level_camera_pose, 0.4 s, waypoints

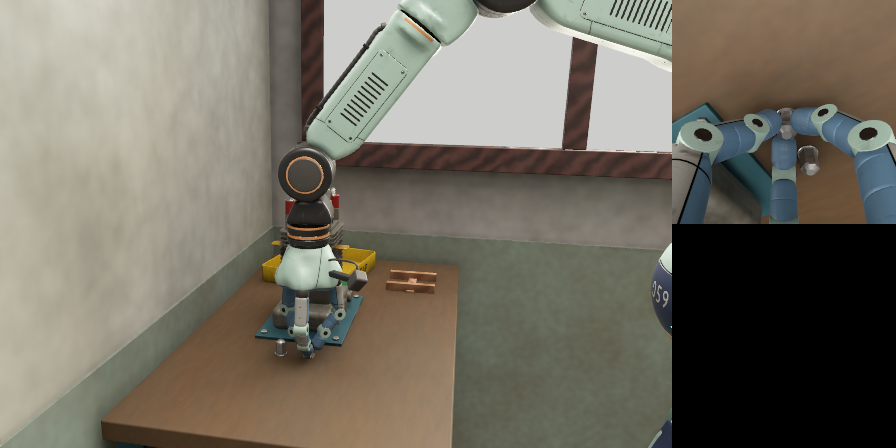R -35 385 820, 1 100 0, -95 1 -31, 8, tips 0 -10 146, 12 7 146, -11 6 146. Base. Camera 411, 0 25 97, 100 -1 0
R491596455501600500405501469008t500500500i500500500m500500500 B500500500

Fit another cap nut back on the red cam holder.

R491559455501600501408501461000t500510495i487492493m513492492
